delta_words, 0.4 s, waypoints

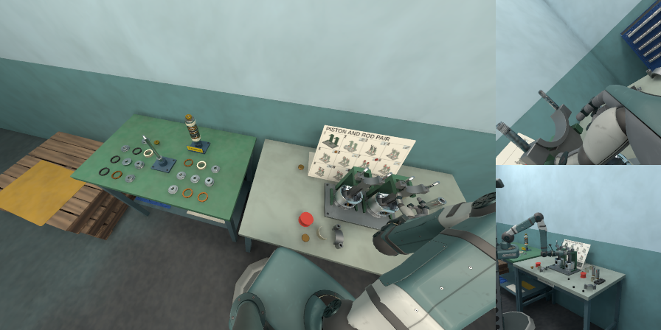R 648 619 270, 29 5 96, 96 1 -29, 39, tips 15 10 124, 15 84 126, 6 43 74. Base. Head 40 55. Camera 842, 0 82 57, 100 0 0

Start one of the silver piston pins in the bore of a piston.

R right 10 down 19 near 29 tipnear 26 cw 1 tipright 12 open 1t500500500i500500500m500500500 B500500500
